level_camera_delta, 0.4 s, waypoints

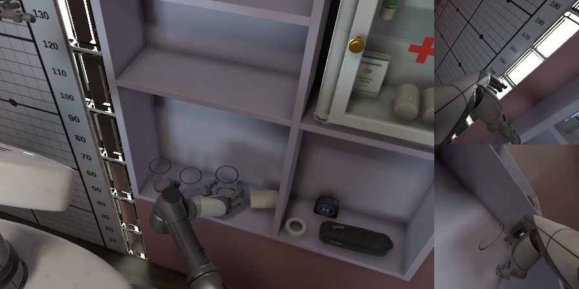R 38 963 797, 36 26 89, 93 0 -37, 57, tips 12 12 134, 24 85 135, 7 86 135, -11 86 131. L -393 378 783, 83 19 52, 54 -2 -84, 104, tips 9 10 133, 25 -112 135, 7 -113 135, -11 -113 131. Camera 1048, 1 70 71, 100 -1 0

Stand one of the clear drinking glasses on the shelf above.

R471369428501501500485t499523497i499487498m500492499r500495499 L500500500500500500500
